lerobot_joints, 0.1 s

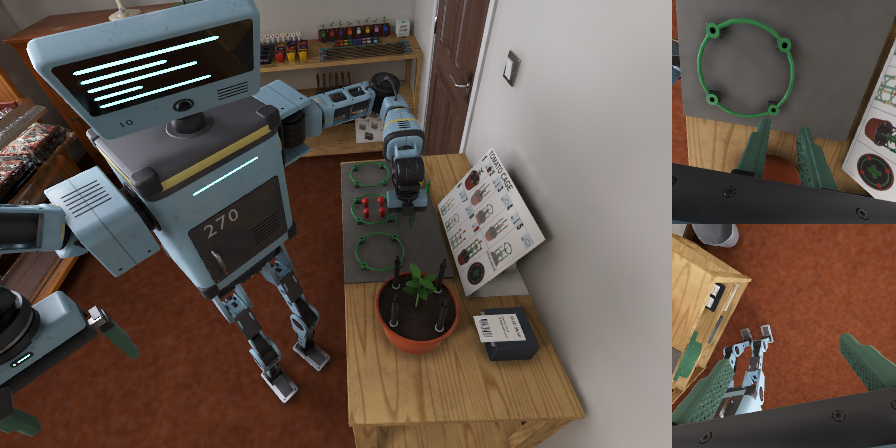R joints -6 135 29 94 134 -94 23, 374 -375 558, 3 0 -100, 0 -100 0, 110. L joints 85 82 -96 124 -101 77 -5, 313 395 179, 0 0 -100, 74 67 0, 28. Torso joints 521. Base. Camera 730 -242 973, -53 45 -72, 71 70 -9
{"right_j1.pos": -6.2, "right_j2.pos": 135.2, "right_j3.pos": 29.0, "right_j4.pos": 94.1, "right_j5.pos": 134.0, "right_j6.pos": -93.6, "right_j7.pos": 23.3, "right_grip.pos": 100, "left_j1.pos": 85.4, "left_j2.pos": 81.8, "left_j3.pos": -96.2, "left_j4.pos": 123.6, "left_j5.pos": -100.9, "left_j6.pos": 76.6, "left_j7.pos": -4.7, "left_grip.pos": 25, "t1.pos": 520.9, "forward.pos": 0.0, "left.pos": 0.0, "turn_left.pos": 0.0}

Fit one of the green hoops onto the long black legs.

{"right_j1.pos": -6.2, "right_j2.pos": 135.2, "right_j3.pos": 29.0, "right_j4.pos": 94.0, "right_j5.pos": 134.0, "right_j6.pos": -93.6, "right_j7.pos": 23.3, "right_grip.pos": 100, "left_j1.pos": 80.0, "left_j2.pos": 82.7, "left_j3.pos": -98.8, "left_j4.pos": 121.1, "left_j5.pos": -105.8, "left_j6.pos": 69.8, "left_j7.pos": -4.1, "left_grip.pos": 25, "t1.pos": 520.9, "forward.pos": 0.0, "left.pos": 0.0, "turn_left.pos": 0.0}
